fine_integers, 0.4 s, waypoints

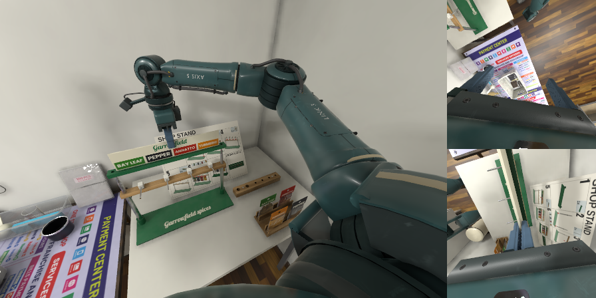R 525 -139 342, 0 0 -100, 98 -17 0, 3. L 337 318 553, 0 1 -100, -68 73 1, 110. Base. Head -35 35. Camera 102 -50 604, 67 -46 -58, -57 -82 0
52539,-13911,34191,24062,20193,-27,343,33661,31771,55315,11553,-29189,-106,11000,0,0,0,-6069,6190

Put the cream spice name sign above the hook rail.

52425,-14076,32991,24078,20202,-31,0,33608,31770,55262,11554,-29186,-100,11000,4,5,2,-6043,6177
